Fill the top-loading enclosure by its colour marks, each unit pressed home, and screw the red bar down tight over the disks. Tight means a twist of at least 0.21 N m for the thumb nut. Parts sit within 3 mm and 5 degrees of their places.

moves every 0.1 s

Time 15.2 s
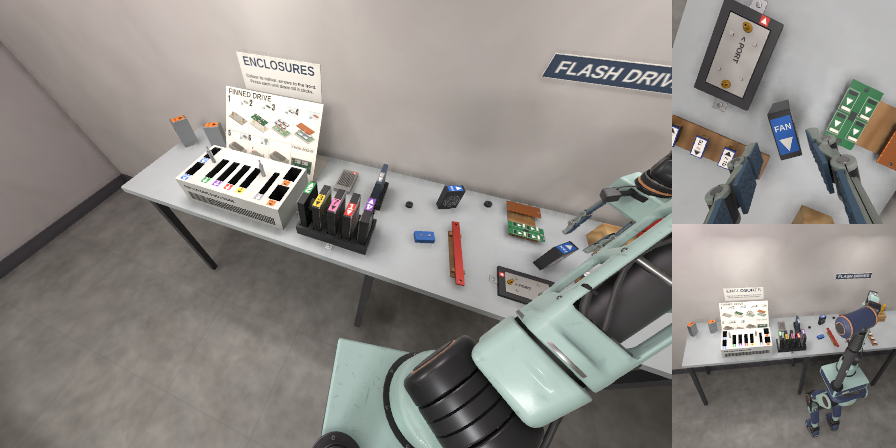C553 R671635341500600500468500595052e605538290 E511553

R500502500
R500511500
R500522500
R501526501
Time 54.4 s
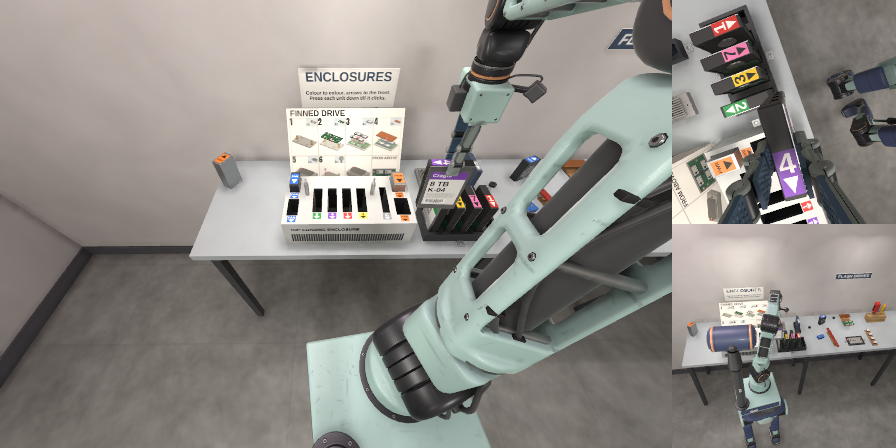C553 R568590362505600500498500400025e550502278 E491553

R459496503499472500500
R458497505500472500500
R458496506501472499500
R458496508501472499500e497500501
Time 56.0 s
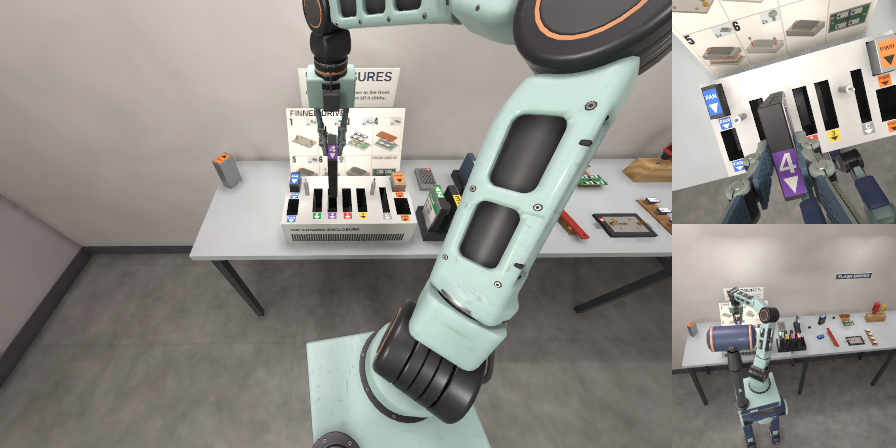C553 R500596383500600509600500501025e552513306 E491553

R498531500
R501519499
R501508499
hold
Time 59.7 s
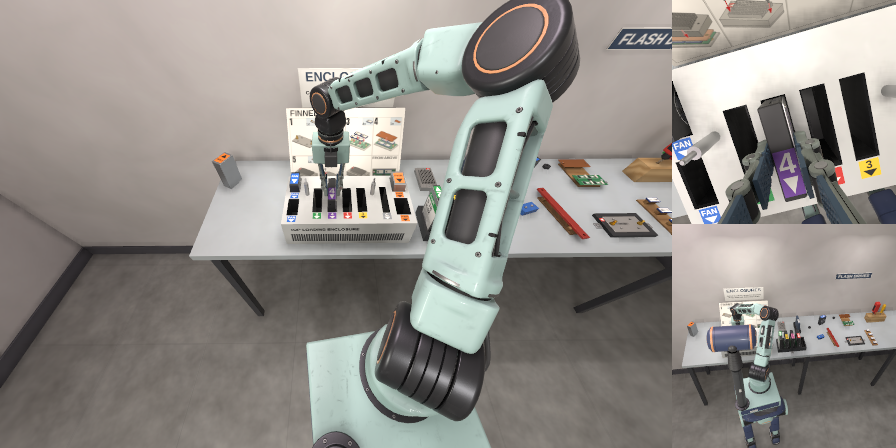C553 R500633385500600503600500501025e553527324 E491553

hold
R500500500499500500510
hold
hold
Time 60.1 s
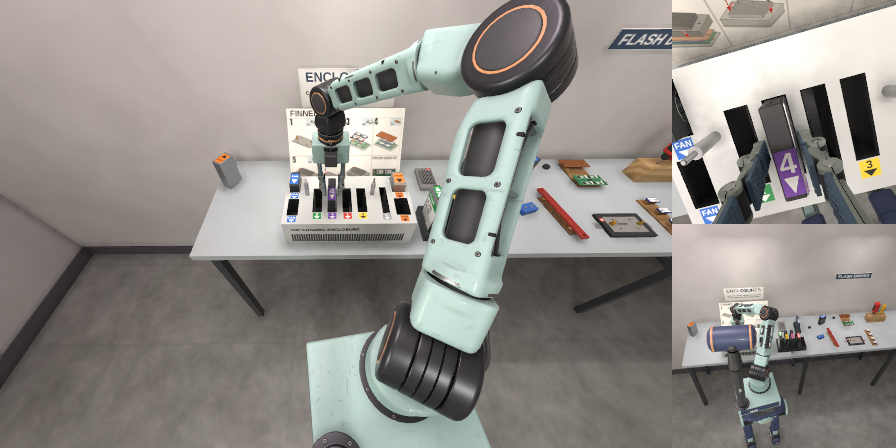C553 R500633386500600502600500501035e553527325 E491553

hold
R500494500
R500483500
R503476498500503500500
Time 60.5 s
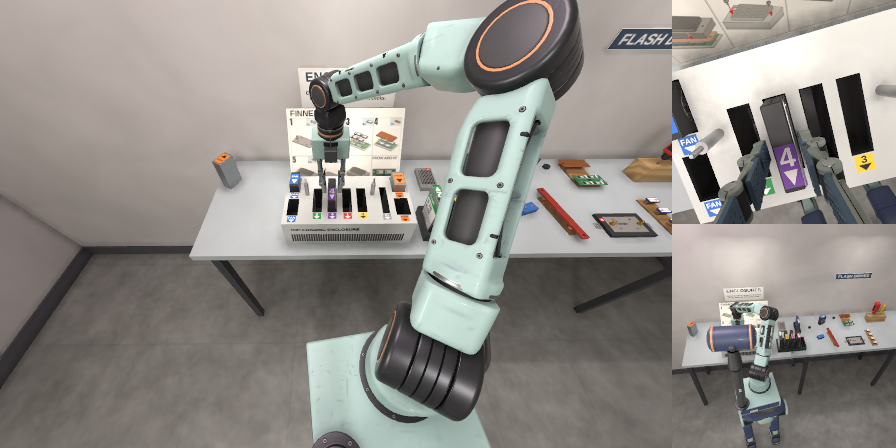C553 R500629385500600502600500500035e553526323 E491553

R508476494500509500500
R516483489500517500500
R523493485500524500500
R527499482499528500500e506485477
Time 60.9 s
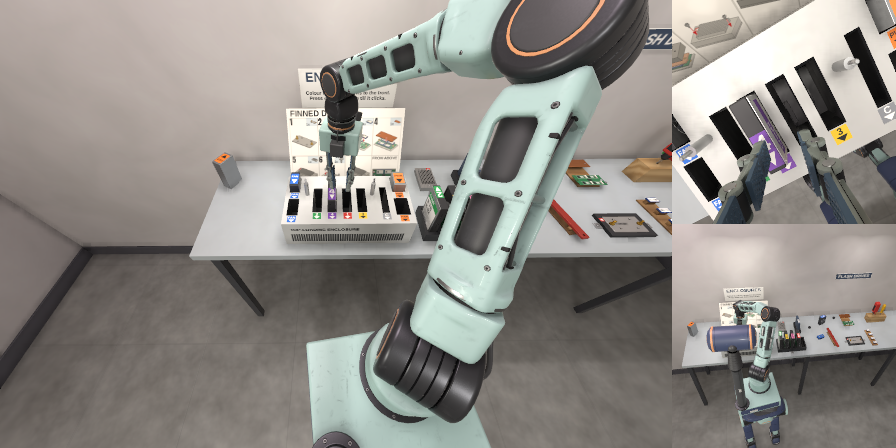C553 R508623380500600502596500471035e554519315 E491553

R527500481499529500500
R527499481499529500500
R527499481500530500500
R529500482500530500503
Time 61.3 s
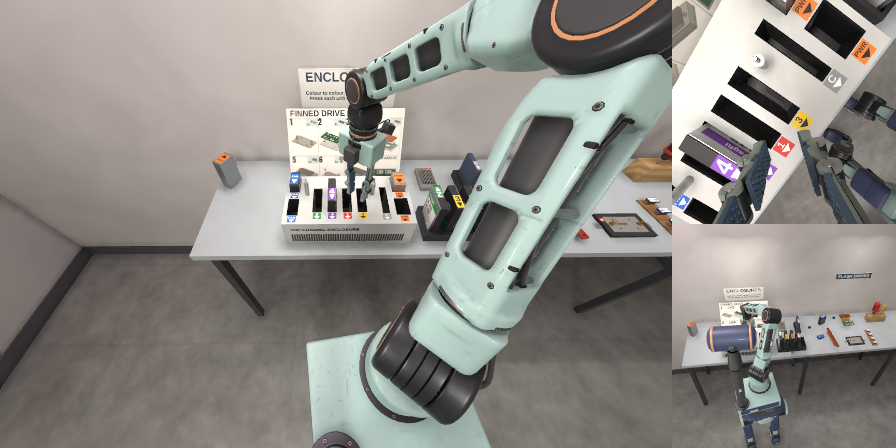C553 R520622372500600502573501432035e555512303 E491553

R529500484499529500500
R530500487499529500500
R532500490499529499500
R534500493499529499500
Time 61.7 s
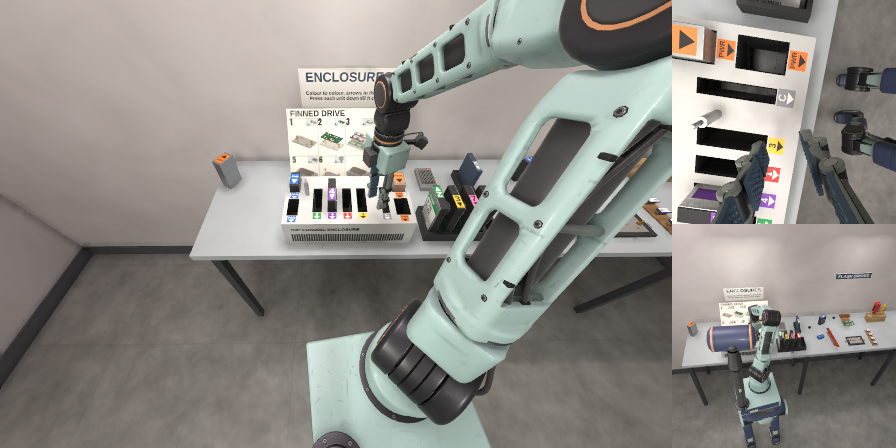C553 R534622367501600501535500407038e553507294 E491553

R536499497500529500500
R534499499500529500500
R531500501500529500500
R527500503500529500500
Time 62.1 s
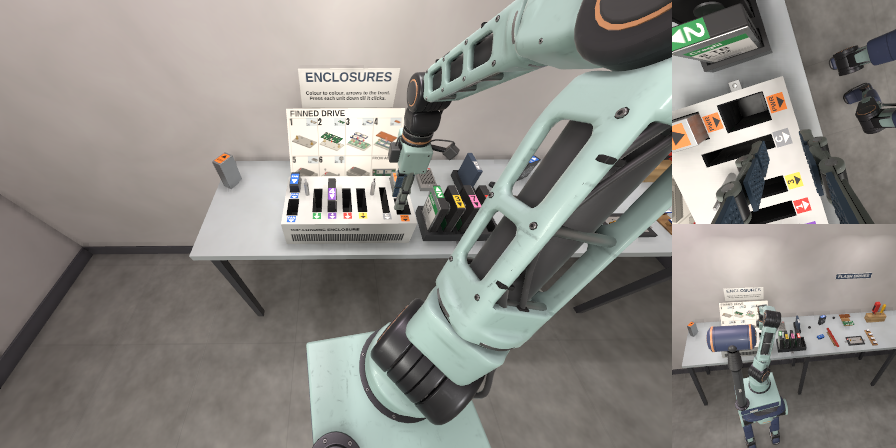C553 R549622366500600501491501400038e554506291 E491553

R524500505500529499500
R521500505499529499500
R522500506499530500500
R523500506500529500500
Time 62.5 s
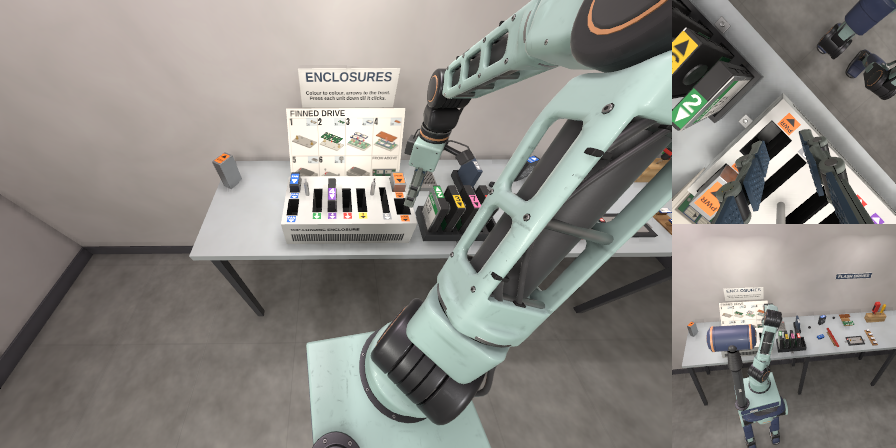C553 R559622369500600499448499414038e555507293 E491553

R524500507501529499500e507504504
R523500508500529499500
R524499509500529500500
R524499510500529500500
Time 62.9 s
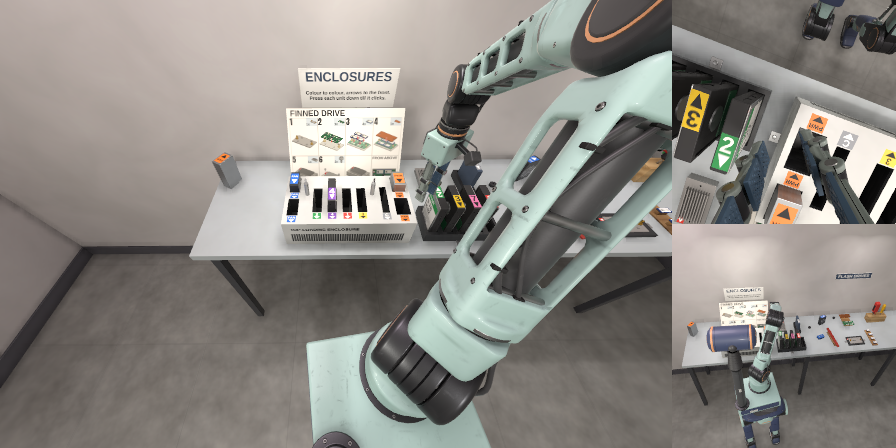C553 R569622372500600499416499446038e558509296 E491553

R524500511500529499500
R524500512501529499500
R524500511501528500500
R521500509500523500500
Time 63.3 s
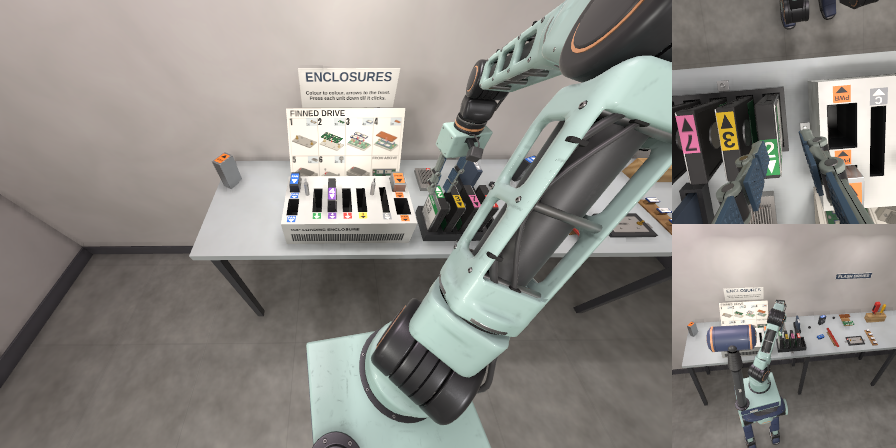C553 R580622377500600500401500486038e561512301 E491553

R515500508500516500500
R508500505500509499500
R504500501500504499500
hold
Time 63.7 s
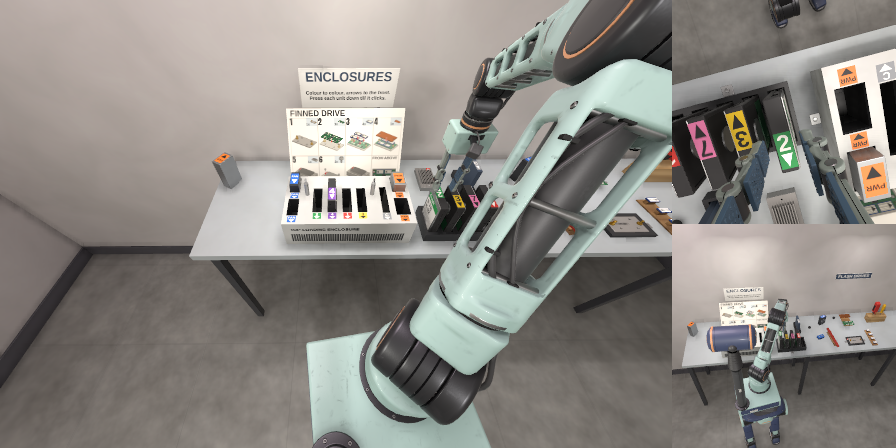C553 R583622379500600500400500498038e562514303 E491553

hold
hold
R501510499500500500500
R502520499500501500500
R502523499
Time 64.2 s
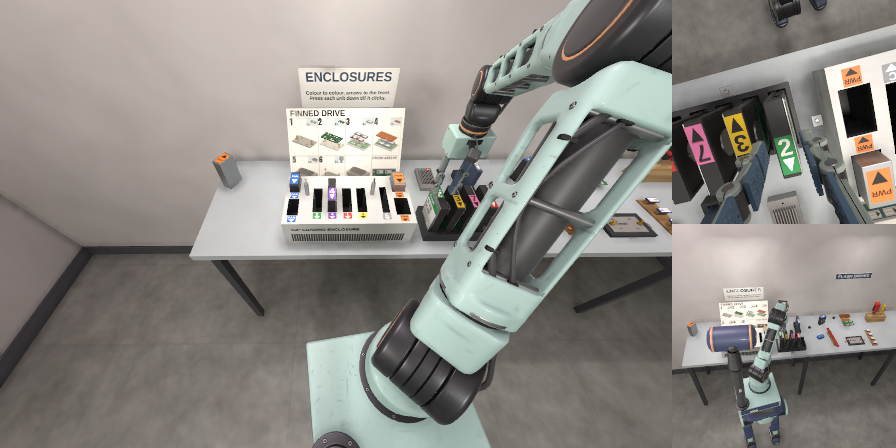C553 R584626379500600500400500499038e563515304 E491553

R501521500
R500519500
R500515500
R500509499
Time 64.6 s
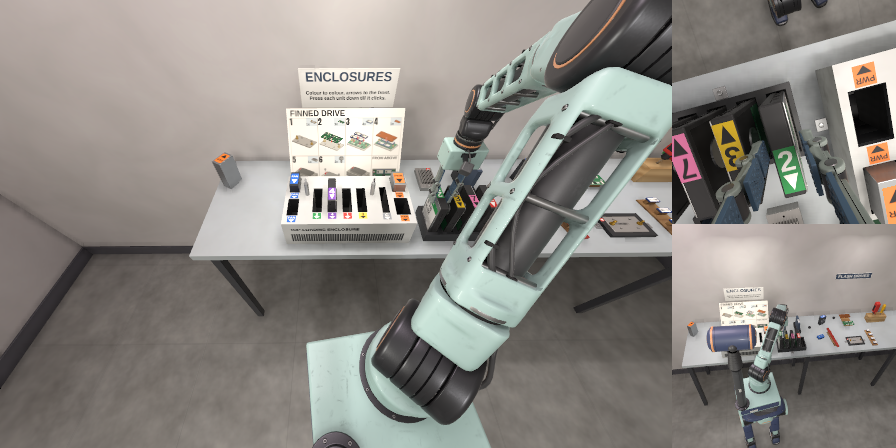C553 R584634379500600499400500499038e565518307 E491553

R500502500
hold
R500499500500500500462
R500500500
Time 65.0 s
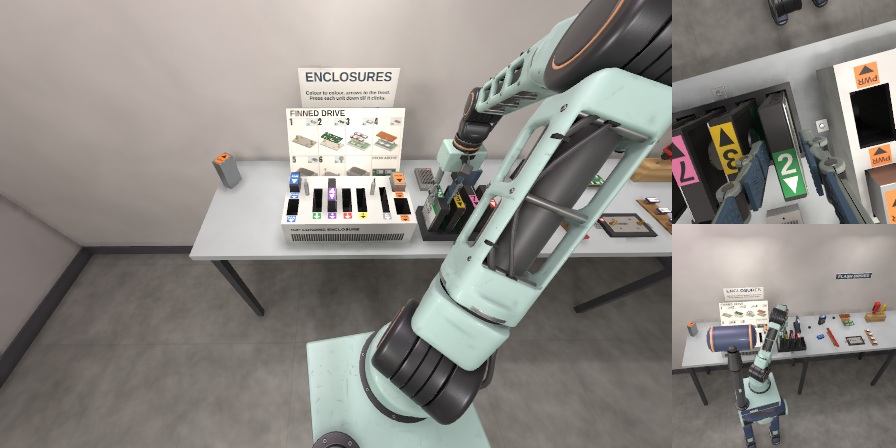C553 R584635379500600500400500499038e565518307 E491553

hold
hold
hold
hold
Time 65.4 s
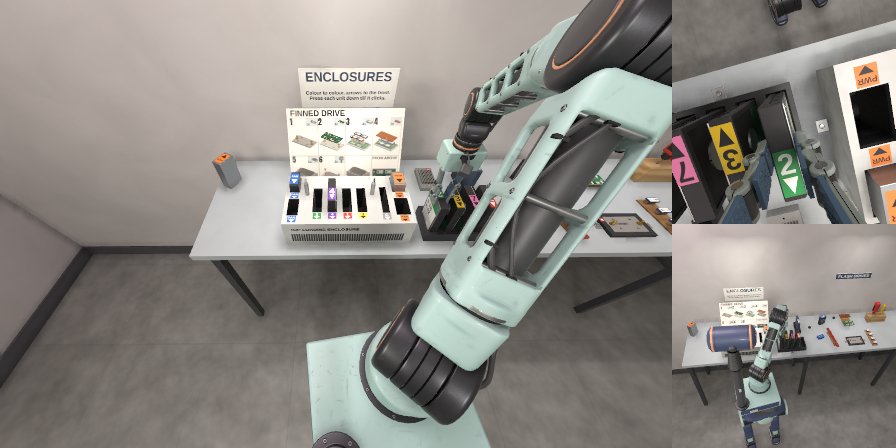C553 R584635379500600500400500499025e565518307 E491553

hold
hold
R500490500
R500479500
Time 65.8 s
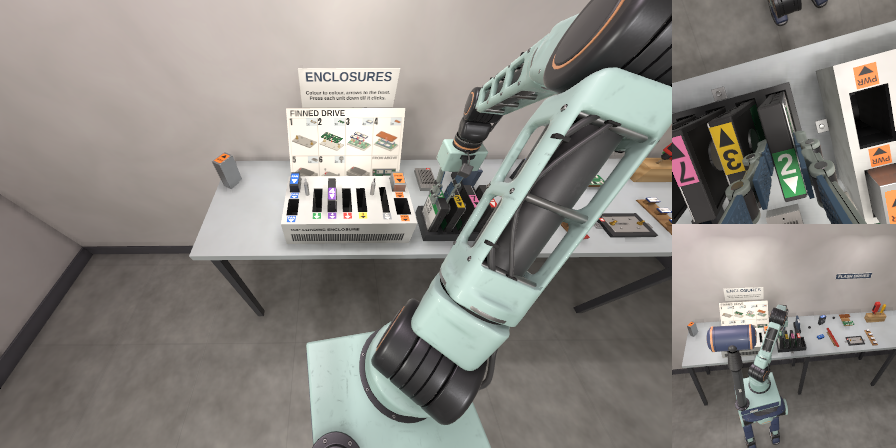C553 R584634378500600499400500499025e564517307 E491553

R500469501
R500464500
R500456500e494489485
R500450500
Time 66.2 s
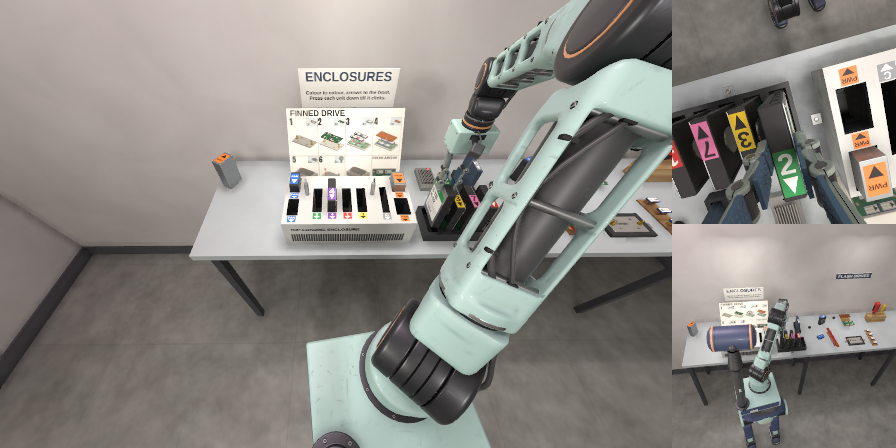C553 R584619378500600499400500499025e562513302 E491553

R496449498501499500500
R490454496501495500500
R483468492500485500500
R478482489499476499500
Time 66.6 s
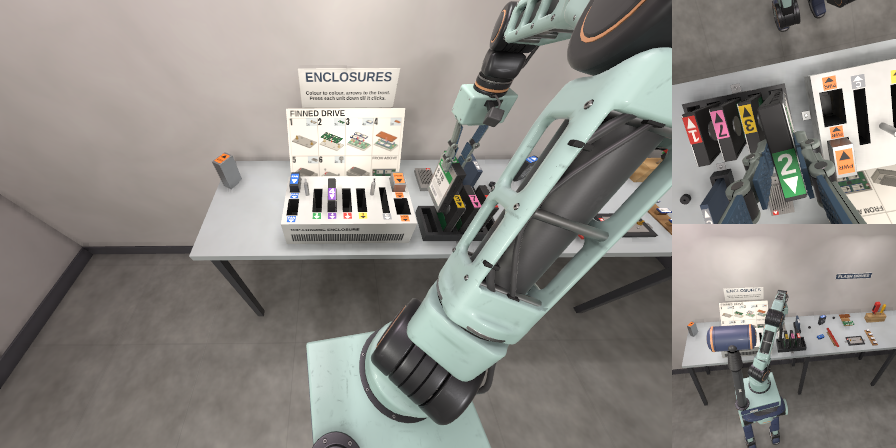C553 R580600377500600500401500488025e556509295 E491553

R473491486499472499500
R470493486499471500500
R469494485499471500500
R469494485498471500500
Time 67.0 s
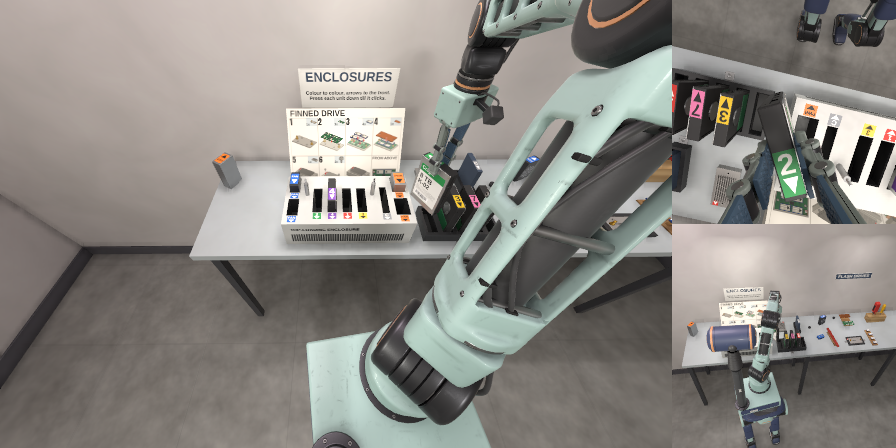C553 R567598371502600499415501447025e550505288 E491553

R470494486499471500500
R470494486499471500500
R470494487499472500500
R470494490499472500500
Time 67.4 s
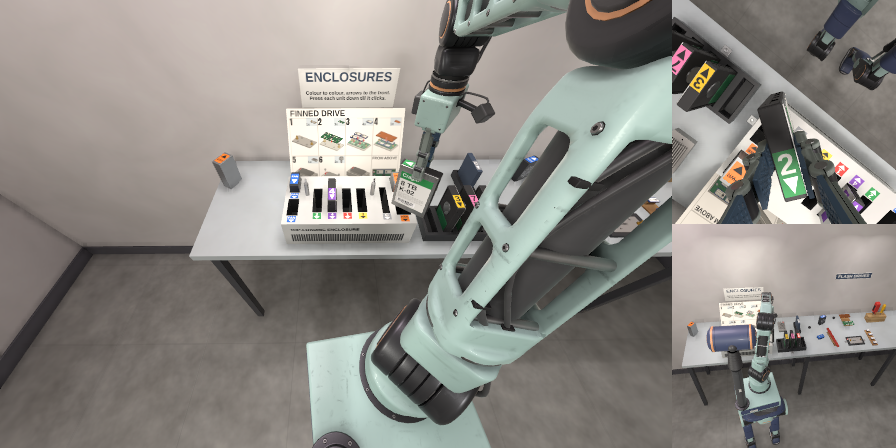C553 R554596365503600499446500416025e543502282 E491553

R469494493499471499500
R469494495500471499500
R469494497500472500500
R469493499500471500500
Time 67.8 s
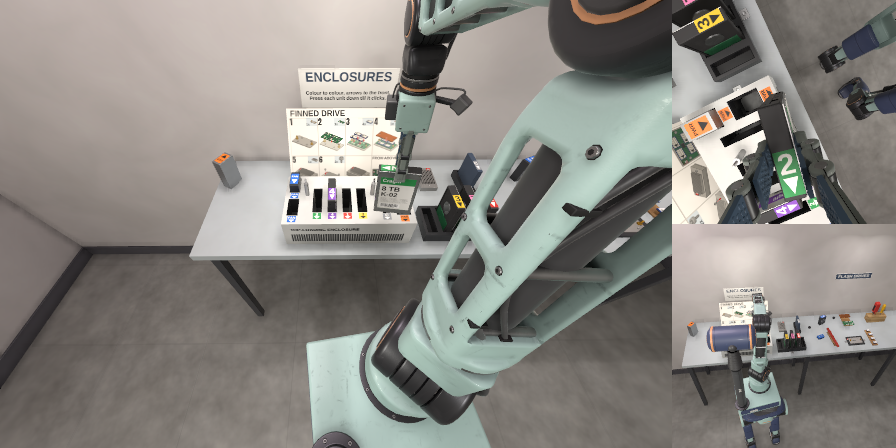C553 R540594362505600500488500401025e538501278 E491553

R470493502500471499500
R470494504500471499500
R469494507500472500500
R469494509500471500500
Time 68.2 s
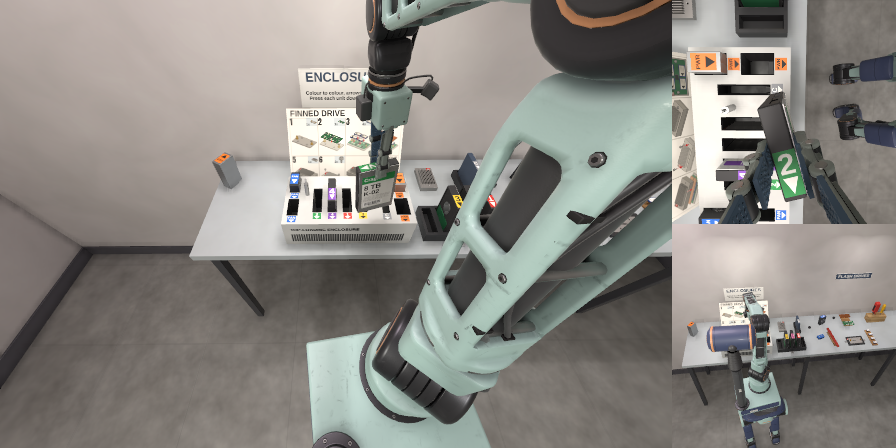C553 R526592364506600502532500405025e536501278 E491553

R469494511501471500500e506503512
R470494513501472500500
R470494515501471500500
R469494516501471500500
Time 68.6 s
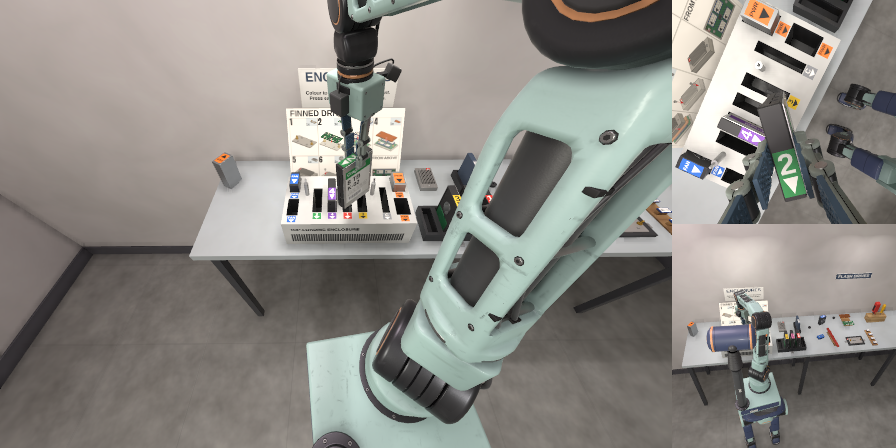C553 R513590369505600505571500429025e539502285 E491553

R469494517501472500500
R470494518501472500500
R469494518501471501500
R470495517501472501500
